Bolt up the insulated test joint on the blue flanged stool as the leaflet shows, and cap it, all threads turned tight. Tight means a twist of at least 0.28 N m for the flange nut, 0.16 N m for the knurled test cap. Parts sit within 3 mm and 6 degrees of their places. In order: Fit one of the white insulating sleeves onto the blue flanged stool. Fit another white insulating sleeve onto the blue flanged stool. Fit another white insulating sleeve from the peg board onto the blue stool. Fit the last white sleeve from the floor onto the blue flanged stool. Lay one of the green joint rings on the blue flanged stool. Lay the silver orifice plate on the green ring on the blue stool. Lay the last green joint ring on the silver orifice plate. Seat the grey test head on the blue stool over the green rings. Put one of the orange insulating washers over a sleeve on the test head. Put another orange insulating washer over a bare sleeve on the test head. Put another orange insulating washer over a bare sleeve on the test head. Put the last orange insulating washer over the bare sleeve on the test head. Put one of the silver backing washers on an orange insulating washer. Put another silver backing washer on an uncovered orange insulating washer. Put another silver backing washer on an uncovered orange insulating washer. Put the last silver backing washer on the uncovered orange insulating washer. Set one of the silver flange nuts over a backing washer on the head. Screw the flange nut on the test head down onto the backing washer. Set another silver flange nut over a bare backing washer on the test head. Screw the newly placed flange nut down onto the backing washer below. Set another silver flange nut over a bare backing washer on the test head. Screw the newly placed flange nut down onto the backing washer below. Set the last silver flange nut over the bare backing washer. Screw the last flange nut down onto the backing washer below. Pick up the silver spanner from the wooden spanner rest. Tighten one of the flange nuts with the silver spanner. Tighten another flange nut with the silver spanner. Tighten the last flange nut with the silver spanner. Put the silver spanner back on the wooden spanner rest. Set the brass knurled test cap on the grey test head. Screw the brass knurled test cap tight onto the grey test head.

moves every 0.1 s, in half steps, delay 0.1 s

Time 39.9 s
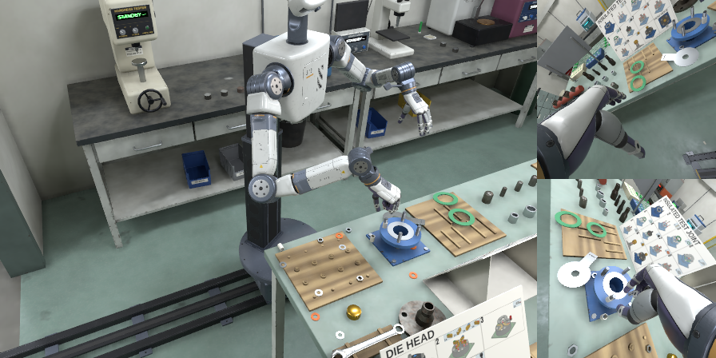C537 R593740516503600504593499465015t515526624i515568625m506543574r490540566l478539559e492724527 L643722622500600500445500584096t515512623i521394624m504394625r487393622l472396602e612712714

R483530494507542495500
R483528494507542495500
R483528494508540493500
R483528494508540493500
R483530494507540495500
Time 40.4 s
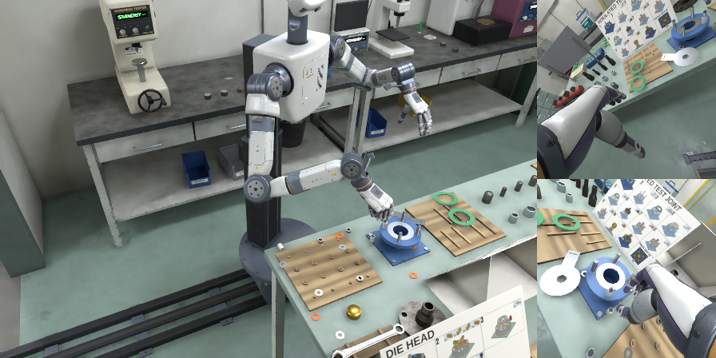C537 R590746514511599509576497435015t515526624i515568625m506543574r490540566l478539559e488730536 L643722622500600500445500584096t515512623i521394624m504394625r487393622l472396602e612712714

R485530495507542495500
R486528493507540495500
R485526495507538495500
R487524496507534495500
R489518495504526495500
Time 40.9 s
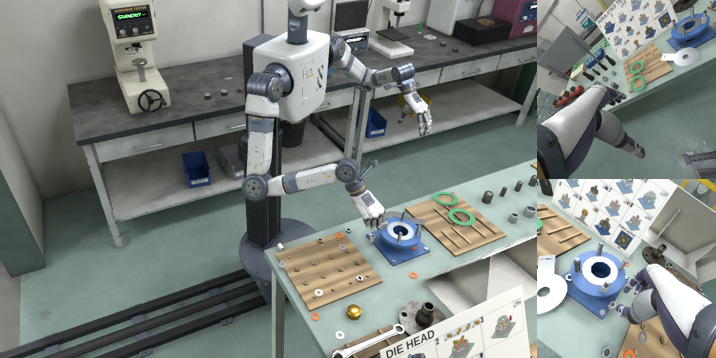C537 R586753513519598510550499413015t515526624i515568625m506543574r490540566l478539559e487735547 L643722622500600500445500584096t515512623i521394624m504394625r487393622l472396602e612712714

R493512497501518498500
R496506498500508500500
hold
hold
R500500500500500500500
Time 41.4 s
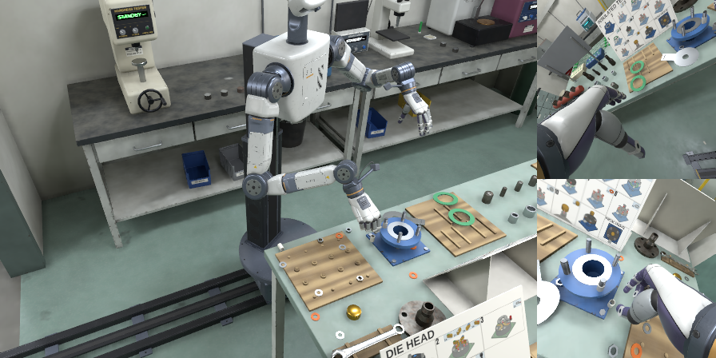C537 R585755512522597510540500408015t515526624i515568625m506543574r490540566l478539559e487736550 L643722622500600500445500584096t515512623i521394624m504394625r487393622l472396602e612712714

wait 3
R502500501499504502500
R504498502497508505500
R507498503497516510500
R511498505497522516500
R514498507495528520500
R514498507494530522500
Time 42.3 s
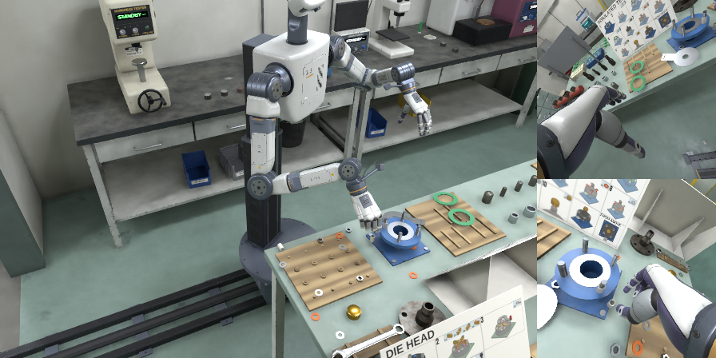C537 R586755513515599506529501404015t515526624i515568625m506543574r490540566l478539559e497737551 L643722622500600500445500584096t515512623i521394624m504394625r487393622l472396602e612712714

R513498506495530520500
R511498505496526518500
R509498504498520514500
R507498503497514510500
hold
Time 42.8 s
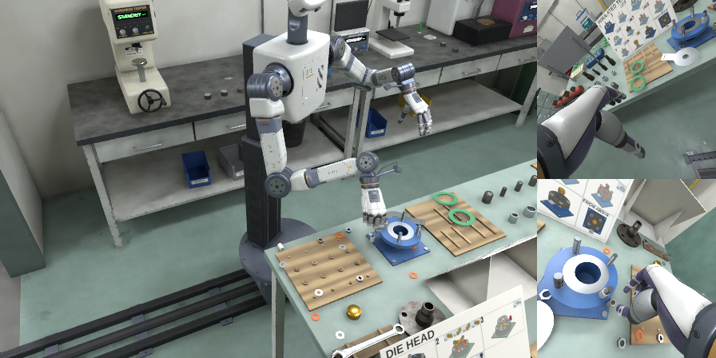C537 R588754514502600501507500400015t515526624i515568625m506543574r490540566l478539559e510737553 L643722622500600500445500584096t515512623i521394624m504394625r487393622l472396602e612712714

hold
hold
hold
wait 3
R498518499
R498536499
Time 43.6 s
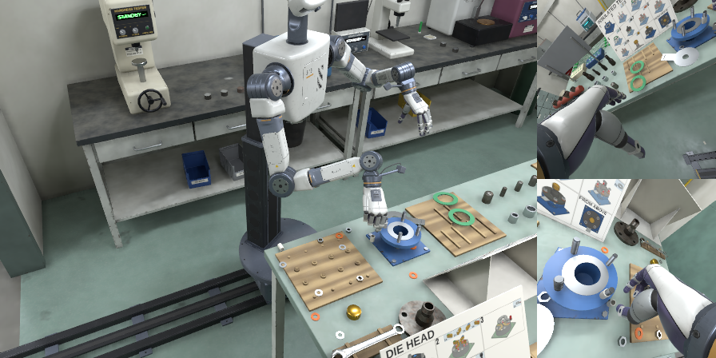C537 R588754514500600500506500400015t515526624i515568625m506543574r490540566l478539559e510737554 L643722622500600500445500584096t515512623i521394624m504394625r487393622l472396602e612712714

R498554499
R500562500499500502500e480500495
R500556500e480496482
R498542499e484496481
R500524500
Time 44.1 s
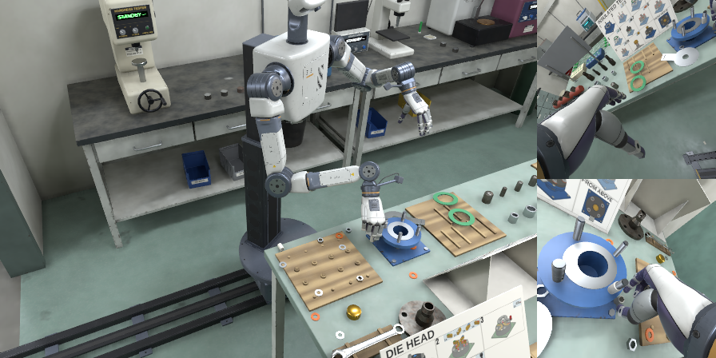C537 R588767514499600500506500400015t515526624i515568625m506543574r490540566l478539559e506737552 L643722622500600500445500584096t515512623i521394624m504394625r487393622l472396602e612711714

hold
hold
Rt500504500i500495500
hold
Rt500504500i500495500
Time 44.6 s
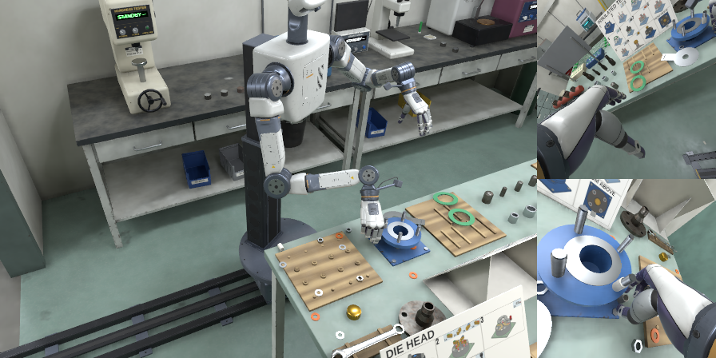C537 R588769514500600500505500400012t515528624i515566626m506543574r490540566l478539559e506737552 L643722622500600500445500584096t515512623i521394624m504394625r487393622l472396602e612711714

Rt500503500i500494500
Rt500503500
Rt500503500i501494500
Rt500499500i500498499
Rt501504499i501494498m500500499r500500499
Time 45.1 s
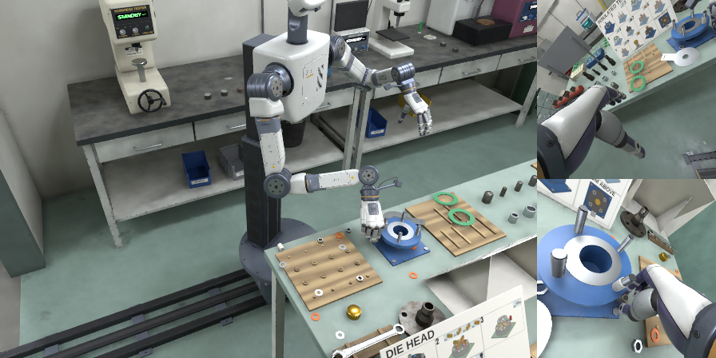C537 R588769514500600500506500400005t515531624i516559626m506544574r490540566l478539559e506737552 L643722622500600500445500584096t515512623i521394624m504394625r487393622l472396602e612711714

Rt501509498i501491497m500500497r500500497l501500498
Rt501512497i501490497
Ri502491497m500500497r500500497l501501497
Rt501512496i502489496m500500497r500500497
Rm500500497l500500498
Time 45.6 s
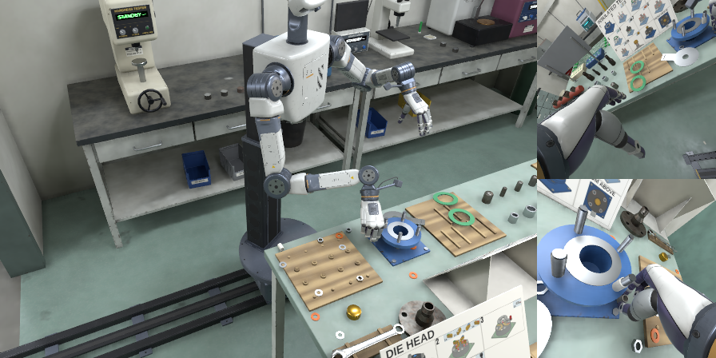C537 R588769514500600500506500400004t515532624i516557625m506544571r491540562l479540557e506737552 L643722622500600500445500584096t515512623i521394624m504394625r487393622l472396602e612711714

Rm500500497r500500497l500500498
hold
Rt501511497m500500497r499500497l500501498
R500490500
R500474500m500500497r500501498l500501498
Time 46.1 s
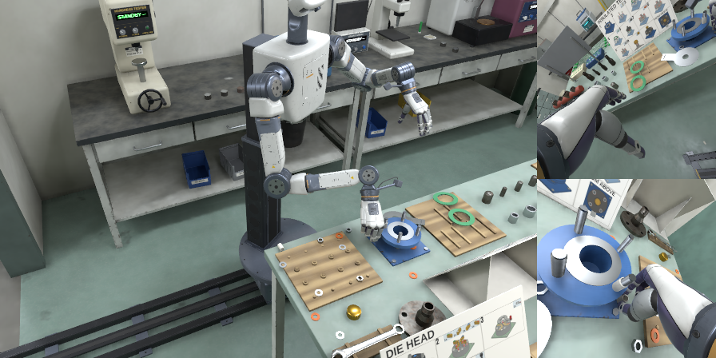C537 R588769514500600500506500400004t515532624i516557625m506544567r490540558l479541554e506737552 L643722622500600500445500584096t515512623i521394624m504394625r487393622l472396602e612711714

R500450500
R500430500500498500500t502512497m500500497r500501499l500501498
R504412502500492500500
R505404503502486501500m500501499r499501499
R515404505502480501500e530478466
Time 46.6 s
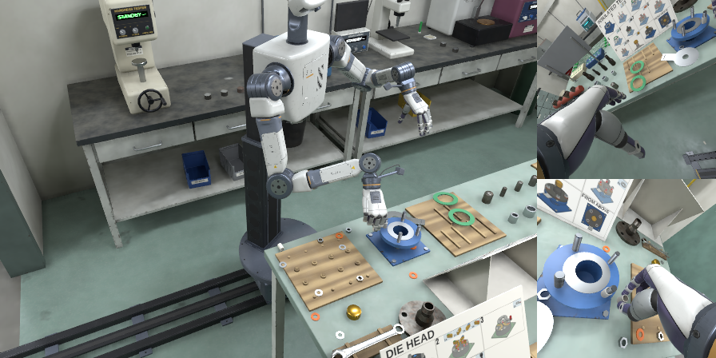C537 R589754514500600500509500400004t515532624i516557625m506544563r490541557l478542551e508736550 L643722622500600500445500584096t515512623i521394624m504394625r487393622l472396602e612711714

R527414509500474500500
R548434516499472502500
R568460526499472502500
R586486533500470500500
R594510536500470500500
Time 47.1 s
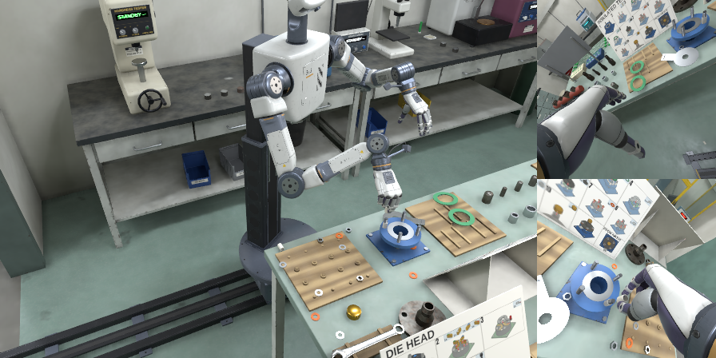C537 R599737518499600499530500405004t515532624i516557625m506545563r490542556l478542551e518730544 L643722622500600500445500584096t515512623i521394624m504394625r487393622l472396602e612711714

R585524532500474500500
R566528525500480500500e529488500
R543524516501486498500e513490491
hold
hold
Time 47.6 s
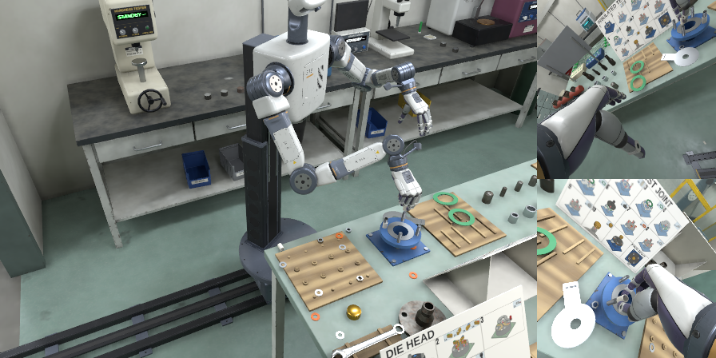C537 R616742524499600499547500412004t515532624i516557625m506545563r490542556l478542551e528727544 L643722622500600500445500584096t515512623i521394624m504394625r487393622l472396602e612711714

hold
hold
hold
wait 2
R500504500e497498492
R500508500e495496487
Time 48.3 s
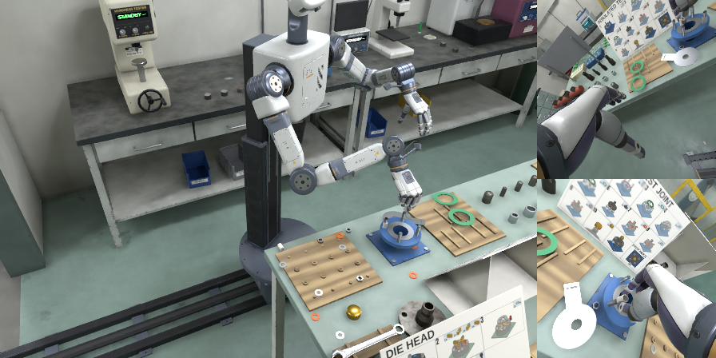C537 R616742524499600500547500412004t515532624i516557625m506545563r490542556l478542551e527727544 L643722622500600500445500584096t515512623i521394624m504394625r487393622l472396602e612711714

R500512500e493494483
R500514500e494494486
R500520500
R500526500
R500536500
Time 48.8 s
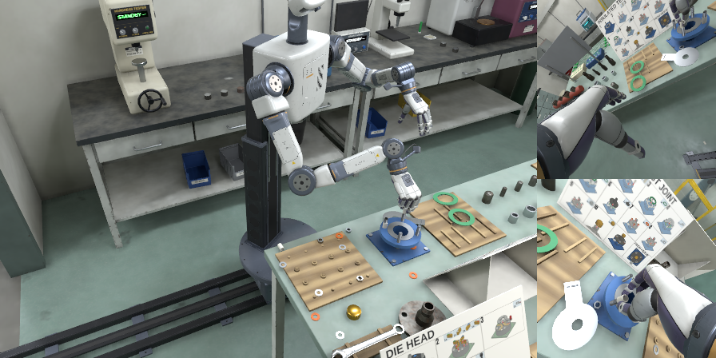C537 R616747524499600500547500412004t515532624i516557625m506545563r490542556l478542551e525726542 L643722622500600500445500584096t515512623i521394624m504394625r487393622l472396602e612711714

R500542500
R500542500
R500534500
R500522500
hold
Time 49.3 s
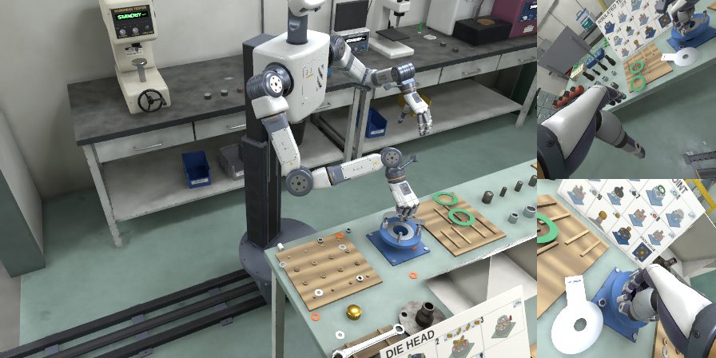C537 R616755524499600500547500412004t515532624i516557625m506545563r490542556l478542551e523728543 L643722622500600500445500584096t515512623i521394624m504394625r487393622l472396602e612711714

hold
R500502500
hold
Rt501506498i501495498r500501500
Rt501500500i500499500r500500499
Rt500498500i500502500r500499500
Rt500496500i500504500r500499500
Rt500493500i499509500m500500502r500499502l500499501
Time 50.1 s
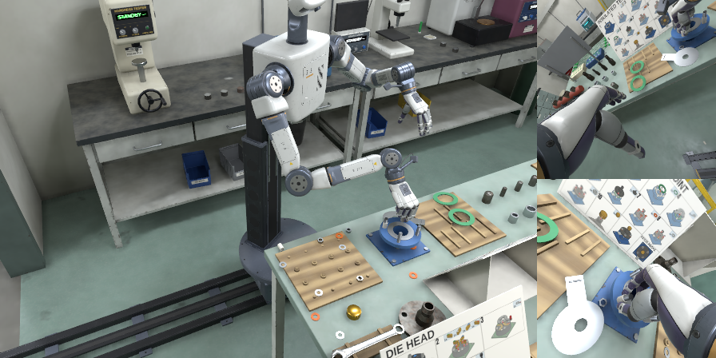C537 R616756524499600500547500412008t515530624i516560625m506545563r490541556l478542551e523728543 L643722622500600500445500584096t515512623i521394624m504394625r487393622l472396602e612711714

Rt500495500i499508500m500497504r500499504l501497503
Rt500498500i499505500m500499504r500499507l500499503
Rt500501500m500499507l501498504
Rl501499505
R500498500m500500505r500500502
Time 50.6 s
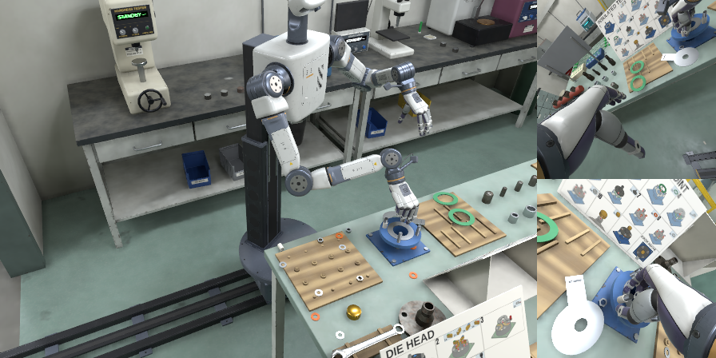C537 R616756524499600500547500412015t515526624i515568625m506543571r490540563l479539556e523728543 L643722622500600500445500584096t515512623i521394624m504394625r487393622l472396602e612711714

R500482500r500500502e503490484
R500454500m500500502r500500502l500500502e509482476
R492432498497496501500e507482472
R474430499495490502500e492488474
R447452499491482505500e459498469
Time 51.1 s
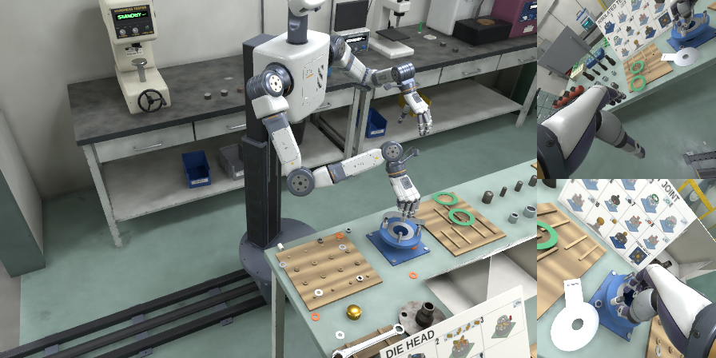C537 R614745524499600498549498413014t515526624i515568625m506543574r490540566l479539560e524725539 L643722622500600500445500584096t515512623i521394624m504394625r487393622l472396602e612712714

R417484498486472506500e418506463
R397512497482466509500e386508461
R389522496482462509500
R393522497482462509500
R393522497480462508500
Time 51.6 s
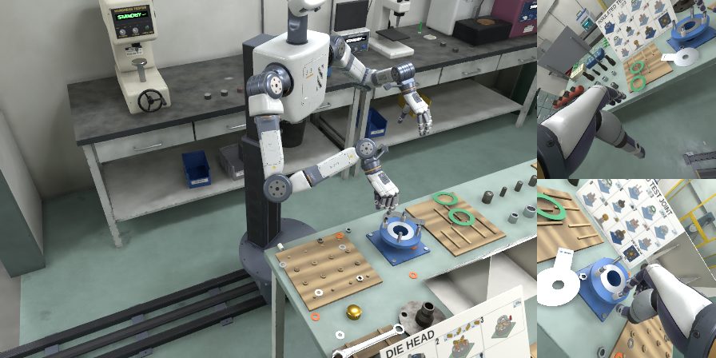C537 R593745523496599485569492428014t515526624i515568625m506543574r490540566l479539560e504726531 L643722622500600500445500584096t515512623i521394624m504394625r487393622l472396602e612711714

R393522497481464507500
R391522496481464507500
R389522496482464509500e363422463
R391522496482464509500
R391522496482464509500
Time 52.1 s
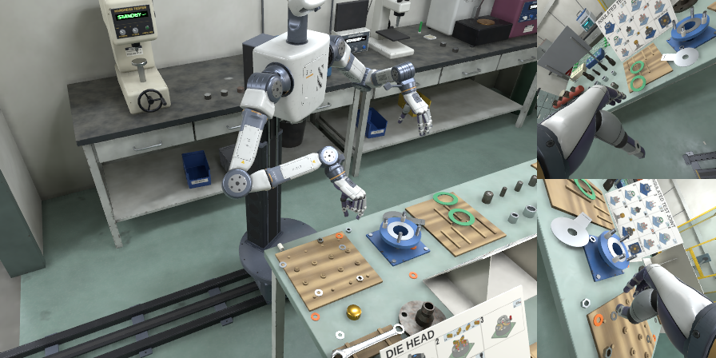C537 R566750522497594467588487455014t515526624i515568625m506543574r490540566l479539560e470715524 L643722622500600500445500584096t515512623i521394624m504394625r487393622l472396602e612711714

R391522496481464507500
R391522496480464508500
R391522496480464508500
R391522496482462509500
R389524496482462509500
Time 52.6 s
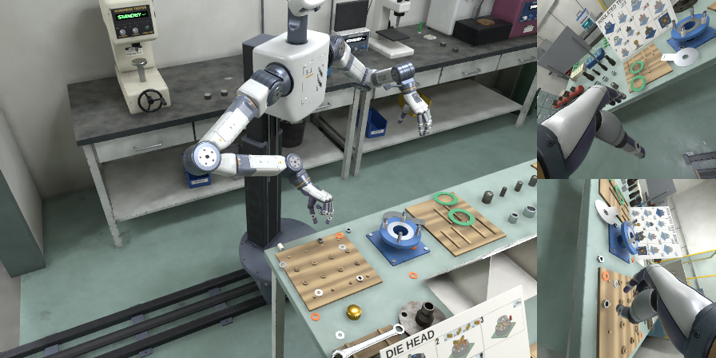C537 R537755520504587450599489490014t515526624i515568625m506543574r490540566l479539560e444676515 L643722622500600500445500584096t515512623i521394624m504394625r487393622l472396602e612711714

R392524495482464509500
R389524496480464508500
R394520494481464507500
R400520496483466507500
R418516496486472506500
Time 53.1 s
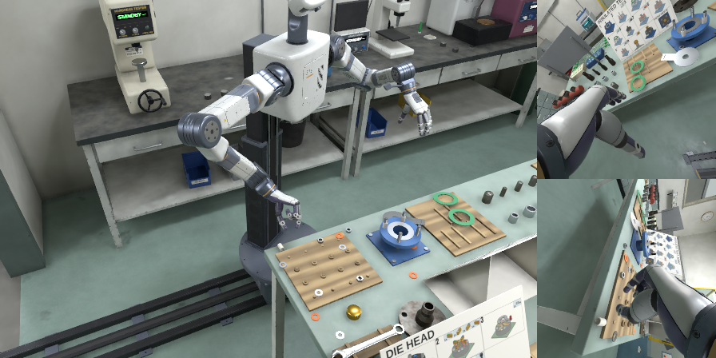C537 R511761519516579441598497521014t515526624i515568625m506543574r490540566l479539560e449653509 L643722622500600500445500584096t515512623i521394624m504394625r487393622l472396602e612711714

R442512496491480505500
R468506498495490502500
R487504498497496501500
hold
hold
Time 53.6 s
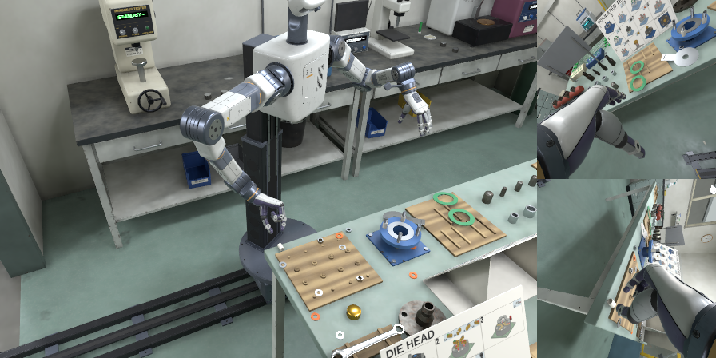C537 R503762519520576439595500531014t515526624i515568625m506543574r490540566l479539560e450650508 L643722622500600500445500584096t515512623i521394624m504394625r487393622l472396602e612711714

hold
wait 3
R502512492500498500500
R505526480500494500500
R508540469500492500500
R510546465500490500500
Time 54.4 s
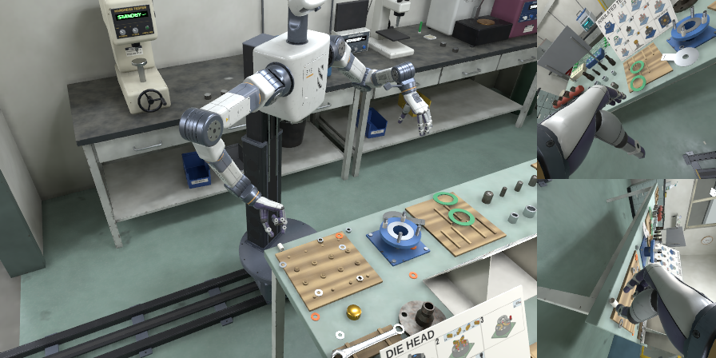C537 R504766516522576439594500534014t515526624i515568625m506543574r490540566l479539560e448653509 L643722622500600500445500584096t515512623i521394624m504394625r487393622l472396602e612711714

R508542469
R508532475500496500500
R504516487
hold
R500500500
